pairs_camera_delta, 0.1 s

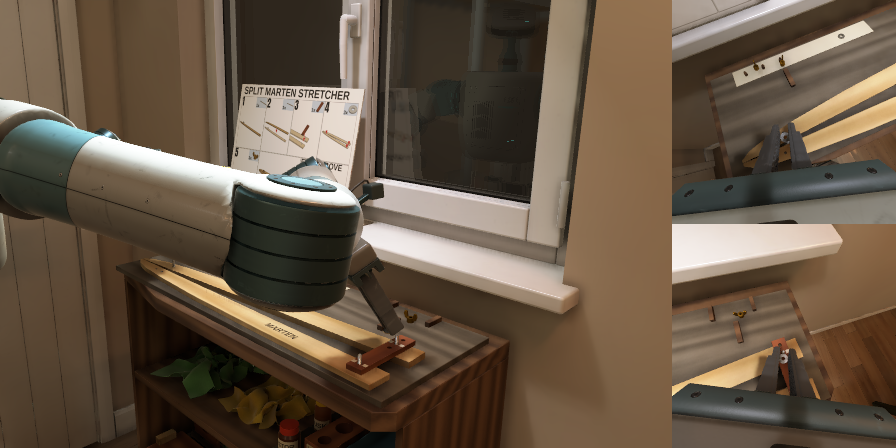R 85 154 913, 48 79 38, 33 24 -91, 16. L -363 53 1286, 42 78 47, 50 23 -83, 16. Base. Camera 453, 1 -97 -25

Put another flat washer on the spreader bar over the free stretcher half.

R: position x=+0 y=+1 z=+0 rotation rx=-0.1 ry=-0.1 rz=+0.1 grip=-5 | L: position x=-10 y=+6 z=-1 rotation rx=-0.5 ry=-0.5 rz=+0.1 grip=-4
